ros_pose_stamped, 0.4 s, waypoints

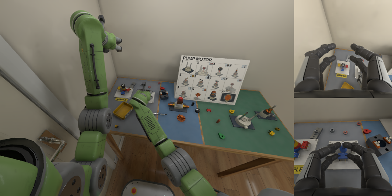R 659 104 62, 83 0 -56, -1 -100 -1, 3, tips 18 -12 144, 18 8 142, -18 19 146, -18 -20 146. L 678 281 368, 81 11 -58, 13 -99 0, 36, tips 18 26 147, 18 -26 146, -18 -27 146, -18 27 147. Base. Camera 112 13 630, 66 10 -75, 15 -99 0
right_pose: {position: {x: 0.6590, y: 0.1044, z: 0.0623}, orientation: {x: -0.884, y: 0.005, z: -0.467, w: 0.001}}
right_gripper: {position: 0.0035}
right_thumb: {thumb_x: 0.0184, thumb_y: -0.0116, thumb_z: 0.1436}
right_index: {index_x: 0.0184, index_y: 0.0079, index_z: 0.1422}
right_middle: {middle_x: -0.0184, middle_y: 0.0187, middle_z: 0.1459}
right_ring: {ring_x: -0.0184, ring_y: -0.0205, ring_z: 0.1458}
left_pose: {position: {x: 0.6781, y: 0.2806, z: 0.3684}, orientation: {x: -0.886, y: -0.059, z: -0.459, w: 0.033}}
left_gripper: {position: 0.0364}
left_thumb: {thumb_x: 0.0184, thumb_y: 0.0263, thumb_z: 0.1466}
left_index: {index_x: 0.0184, index_y: -0.0261, index_z: 0.1464}
left_middle: {middle_x: -0.0184, middle_y: -0.0266, middle_z: 0.1464}
left_ring: {ring_x: -0.0184, ring_y: 0.0267, ring_z: 0.1466}
base: {forward: 0.0000, left: 0.0000, turn_left: 0.000}

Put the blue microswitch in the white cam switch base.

right_pose: {position: {x: 0.6593, y: 0.1032, z: 0.0507}, orientation: {x: -0.887, y: 0.000, z: -0.461, w: 0.004}}
right_gripper: {position: 0.0030}
right_thumb: {thumb_x: 0.0184, thumb_y: -0.0115, thumb_z: 0.1436}
right_index: {index_x: 0.0184, index_y: 0.0076, index_z: 0.1417}
right_middle: {middle_x: -0.0184, middle_y: 0.0071, middle_z: 0.1416}
right_ring: {ring_x: -0.0184, ring_y: -0.0082, ring_z: 0.1421}
left_pose: {position: {x: 0.6780, y: 0.2804, z: 0.3685}, orientation: {x: -0.886, y: -0.059, z: -0.460, w: 0.034}}
left_gripper: {position: 0.0365}
left_thumb: {thumb_x: 0.0184, thumb_y: 0.0259, thumb_z: 0.1468}
left_index: {index_x: 0.0184, index_y: -0.0260, index_z: 0.1465}
left_middle: {middle_x: -0.0184, middle_y: -0.0270, middle_z: 0.1468}
left_ring: {ring_x: -0.0184, ring_y: 0.0263, ring_z: 0.1464}
base: {forward: 0.0000, left: -0.0002, turn_left: 0.000}
